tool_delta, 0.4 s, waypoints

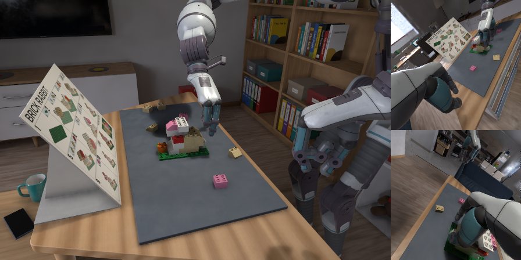R 46 386 757, 1 100 -3, 21 -3 -98, 23, tips 21 28 153, 22 88 155, 9 54 93. L 233 292 413, 0 100 0, 97 0 -23, 4, tips 22 -40 153, 24 -75 155, 9 -54 93. Camera 471, 0 47 88, 100 -1 0

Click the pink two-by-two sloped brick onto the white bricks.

R510498542500500500501t500500500i500500500m500501500 L500500500500500500499t500500500i500500500m500500500
